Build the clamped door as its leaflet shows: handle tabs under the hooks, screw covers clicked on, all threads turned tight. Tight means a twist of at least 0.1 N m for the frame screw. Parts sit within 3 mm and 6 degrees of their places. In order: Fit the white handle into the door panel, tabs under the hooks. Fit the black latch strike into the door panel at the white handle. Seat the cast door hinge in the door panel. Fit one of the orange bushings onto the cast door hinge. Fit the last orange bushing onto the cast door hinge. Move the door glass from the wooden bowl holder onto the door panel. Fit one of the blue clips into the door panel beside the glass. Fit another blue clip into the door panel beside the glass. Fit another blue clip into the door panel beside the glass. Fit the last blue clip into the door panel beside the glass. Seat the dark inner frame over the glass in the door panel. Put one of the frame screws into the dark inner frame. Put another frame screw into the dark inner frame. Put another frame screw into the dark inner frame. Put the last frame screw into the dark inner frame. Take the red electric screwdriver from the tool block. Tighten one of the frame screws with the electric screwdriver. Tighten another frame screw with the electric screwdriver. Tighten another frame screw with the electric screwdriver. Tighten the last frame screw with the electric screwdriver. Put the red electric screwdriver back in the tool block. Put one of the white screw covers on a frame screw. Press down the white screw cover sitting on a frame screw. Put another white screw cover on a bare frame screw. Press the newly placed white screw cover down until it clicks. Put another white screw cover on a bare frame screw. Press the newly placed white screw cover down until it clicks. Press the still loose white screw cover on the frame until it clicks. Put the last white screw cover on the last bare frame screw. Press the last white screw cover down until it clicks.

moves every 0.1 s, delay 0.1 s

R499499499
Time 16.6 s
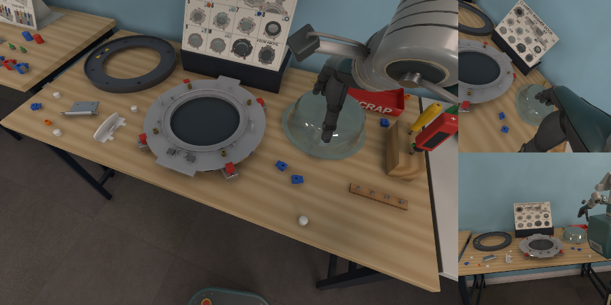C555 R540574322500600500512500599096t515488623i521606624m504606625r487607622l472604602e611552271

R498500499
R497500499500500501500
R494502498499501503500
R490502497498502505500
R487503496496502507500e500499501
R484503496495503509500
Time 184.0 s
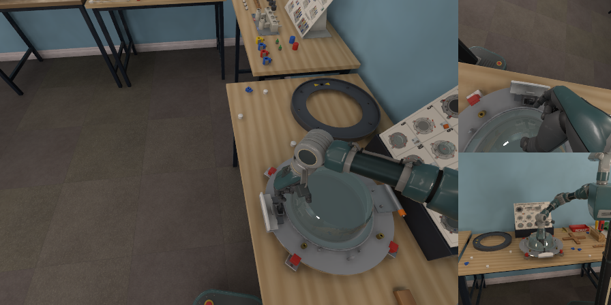C555 R546661314545587478416549523037t515511625i515582626m506543574r490540566l478539560e605580271

R513503436493485513500t501512498i501489498m500500498r500500499l500500498e525489455
R513507437492485513500t500501500i500496500m500501500r500500501l501500500e520490458
R513513438492485512500t500503500
R513519440491486511500t500505499i500494499m500500501r499500500l501500500
R513524441490486510500t500500501i500501500r499500500l500500501
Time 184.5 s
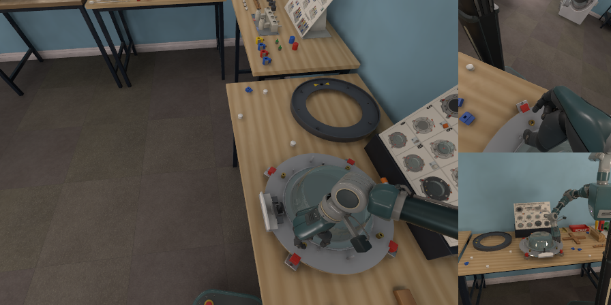C555 R553664281530593479405530493023t515520624i515573625m506544574r490540566l479539559e617575250

R512527443490486510500t500499500i500501500r500500499l499500500
R512529443490486509500r501500500
R512528444490486508500
R511525449491487507500l501500500
R509522457492489506500
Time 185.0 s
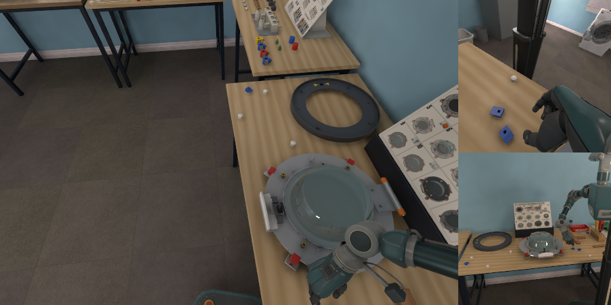C555 R560678251521593469407510466023t515520624i515573625m506543574r490540566l478539560e618577240

R506516469494493504500
R503510480496495502500e498504502
R501504490
hold
R499500499500500500500
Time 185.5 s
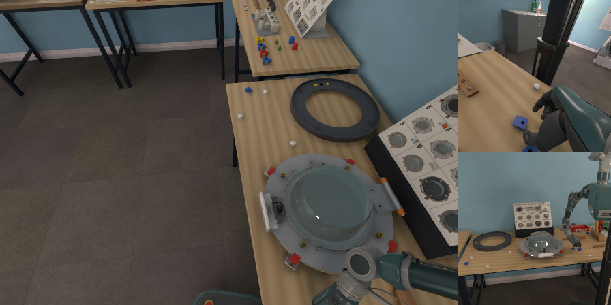C555 R563686237520591463412500453023t515520624i515573625m506543574r491540566l479539560e617581240

hold
R499500499
R500506497500501500500
R501513495
R503518493500501500500
R503519492500501500500t500502500i500498500
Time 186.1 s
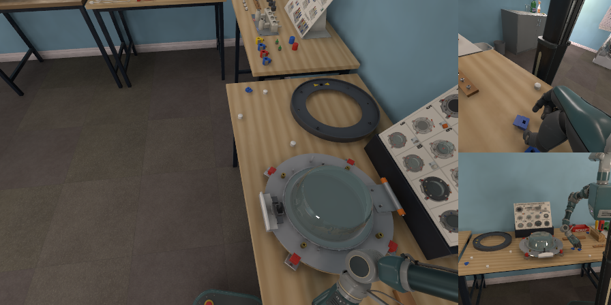C555 R564689236519591462411500454023t515520624i515573625m506543574r491540566l479539560e617582240

R502516492t500505500i500496500
R501511495i500496500
R501505497t500504500i500496500
Rt500503500i500496500
Rt500503500i500496500
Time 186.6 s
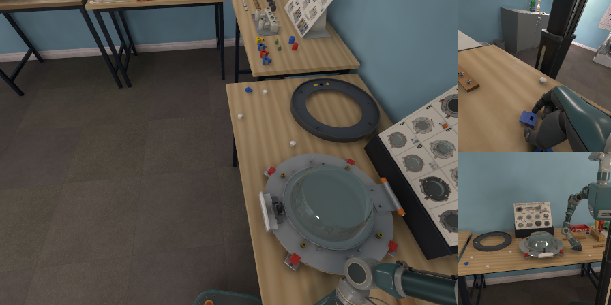C555 R565696233519591462411499455016t515525624i515569625m506543574r491540566l479539560e615586240

Rt500503500i500495500
Rt500504500i500495500
Ri500495500
Rt500501499i500497499
Rt501508498i501491497m500500498r499500498l500500499
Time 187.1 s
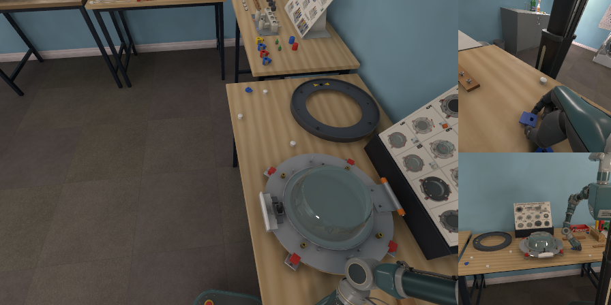C555 R565696233519591462411500455011t515528624i515564626m506543574r491540566l479539560e615586240

Rt501515496i502486495m500500497r499500497l500500497
Rt501517495i502485495m500500497
Rt501517495i502485495m500500497r500500497
Rm500500497r500500497l501501498
Rm500500497l501501498
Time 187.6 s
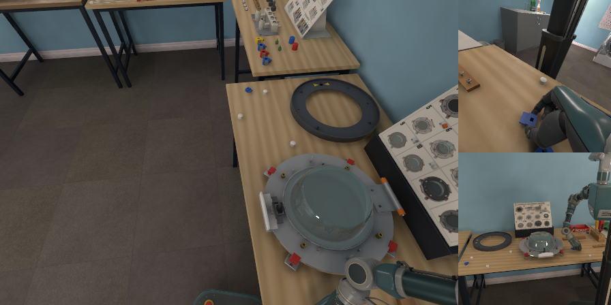C555 R565696233519591462411500455009t515529624i515563625m506544570r490540562l479539557e615586240

Rm500500497r500500497l501501498
Rm500500497l500500498
Rm500500497r500501497l500500498
R499500500
Rm500500497r500501498l500501498
R499500500
R499500500
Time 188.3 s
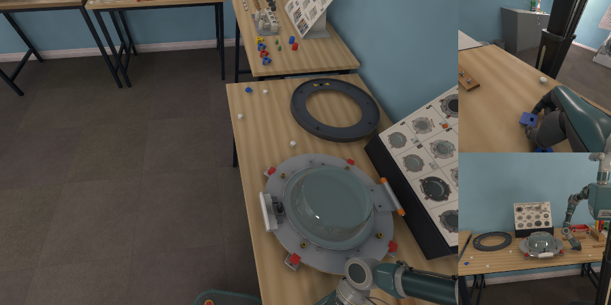C555 R565696233519591462411500455009t515529624i515563625m506544564r490541557l478541552e615586240

Rm500501499r500501499l500501499
hold
R499498499
R499495500r500501499
R498489503500503500500
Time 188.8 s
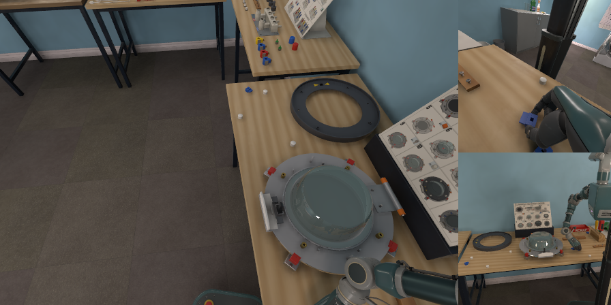C555 R565695233519591462411500455009t515529624i515563625m506545563r490542556l478542551e615586240

R495483509500507500500
R491480519500513500500
R486479530500520500500
R483479539500525500500
R481480543500529500500
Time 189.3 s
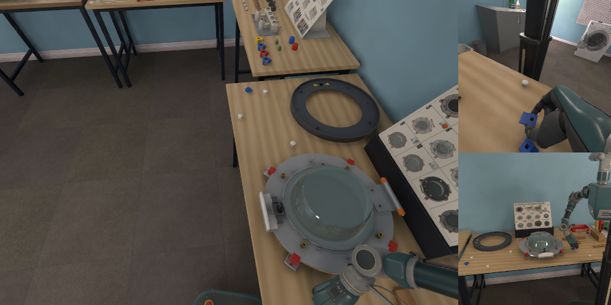C555 R561686243510591459403500476009t515529624i515563625m506545563r490543556l478542551e617581238

R481482543500529500500
R483484539501527500500e503491500
R486488531501521500500
R490492521500515500500
R493495511500509500500
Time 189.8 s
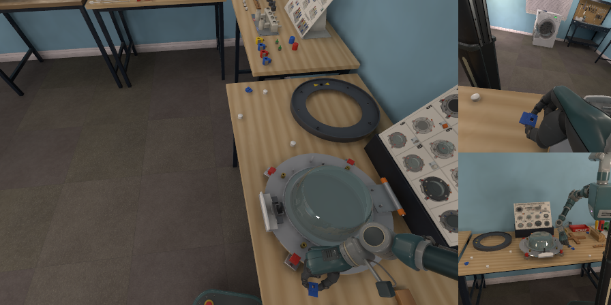C555 R552678263491591459402500521009t515529624i515563625m506545563r490543556l478542551e619577238

hold
R499499500
hold
hold
B500500497
B500500490
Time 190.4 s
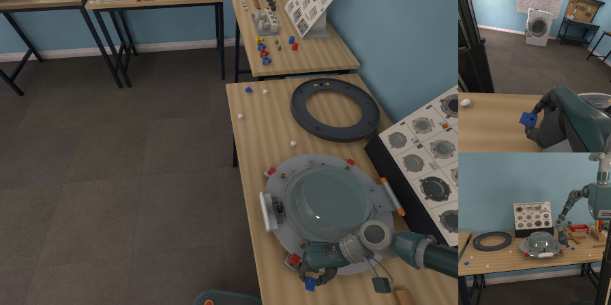C555 R551677265488591459403499526009t515529624i515563625m506545563r490543556l478542551e619577238

B499500478
B499500466
B499500454
B498501445
B498501437
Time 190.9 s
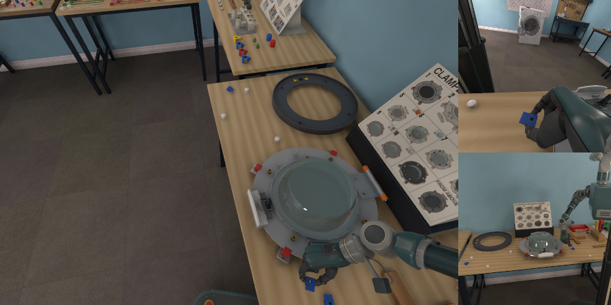C555 R552677265488591459403499526009t515529624i515563625m506545563r490543556l478542551e618577240

B498501430
B498500424
B498500420
B498501419
B498501419
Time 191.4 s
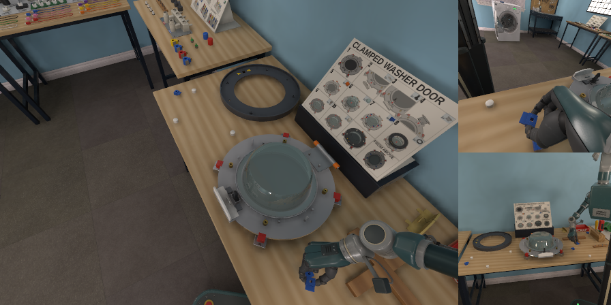C555 R551677265488591459403499526009t515529624i515563625m506545563r490543556l478542551e618577242

B497501421
B498500424
B498501429
B498501436
B498501445
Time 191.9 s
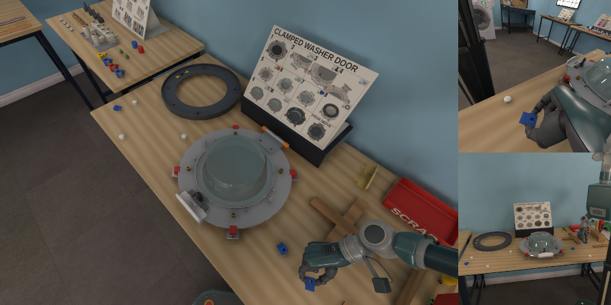C555 R551677265488591459403499526009t515529624i515563625m506545563r490543556l478542551e618577241

B499500454
B499500465
B499500476
B500500489
hold
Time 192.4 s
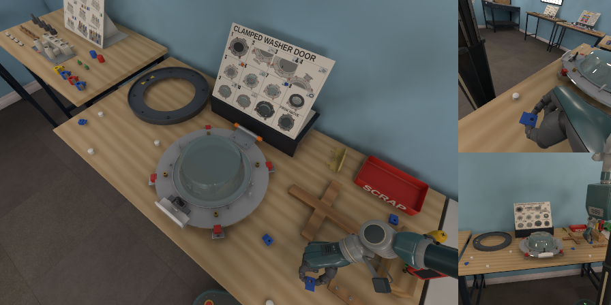C555 R551677265488591459403499526009t515529624i515563625m506545563r490543556l478542551e619577239

hold
hold
hold
R497496503500503500500
R494493510500507500500
